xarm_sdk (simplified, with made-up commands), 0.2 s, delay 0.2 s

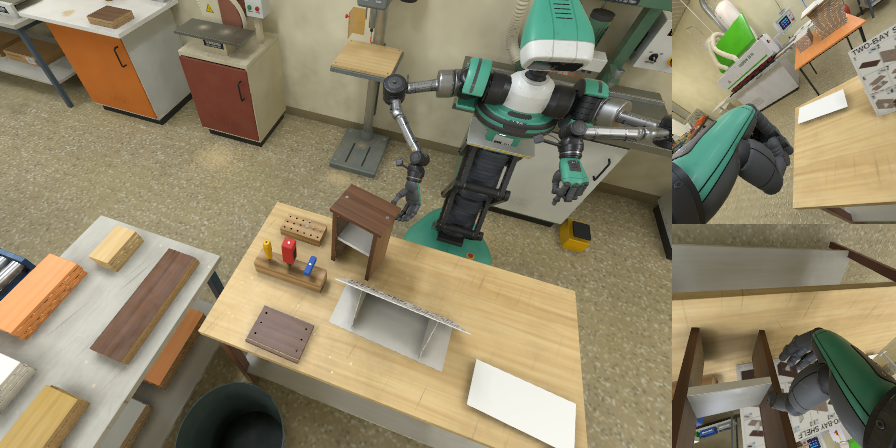R 526 -351 186, 86 -41 -32, -4 56 -83, 46, tips 15 16 124, 21 77 126, 4 78 125, -12 78 122, -27 80 109. L 485 128 405, 29 8 -95, -92 -24 -30, 0, tips 21 -44 80, 18 -48 125, 6 -44 75, -10 -40 66, -22 -39 60. Base. Camera 1399 -322 1209, -58 -18 -80, -33 94 3
right.set_servo_cartesian([525.7, -351.4, 186.5, -110.9, 27.7, -125.4])
right.set_gripper_position(411)
right.move_thumb(15.2, 16.2, 124.1)
right.move_index(20.7, 77.4, 125.7)
right.move_middle(3.6, 77.7, 125.3)
right.move_ring(-12.5, 78.1, 121.8)
right.move_little(-27.4, 79.9, 109.3)
left.set_servo_cartesian([485.4, 127.8, 404.7, -162.6, 0.1, -75.6])
left.set_gripper_position(0)
left.move_thumb(21.2, -44.3, 80.3)
left.move_index(17.6, -47.7, 124.5)
left.move_middle(6.0, -43.6, 74.8)
left.move_ring(-10.0, -40.4, 66.4)
left.move_little(-22.2, -38.9, 59.8)
base.move(0.0, 0.0, 0.0)

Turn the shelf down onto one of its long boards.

right.set_servo_cartesian([541.5, -385.2, 165.6, -99.8, 16.2, -113.8])
right.set_gripper_position(412)
right.move_thumb(15.3, 16.0, 124.1)
right.move_index(20.7, 77.5, 125.7)
right.move_middle(3.6, 77.8, 125.3)
right.move_ring(-12.5, 77.9, 121.7)
left.set_servo_cartesian([485.4, 127.9, 404.7, -162.7, 0.1, -75.6])
left.move_thumb(22.0, -44.8, 80.0)
left.move_index(17.7, -47.0, 124.5)
left.move_middle(6.0, -43.6, 74.7)
left.move_ring(-9.9, -40.6, 66.4)
left.move_little(-22.1, -38.9, 59.7)
base.move(-0.1, 0.0, 0.0)
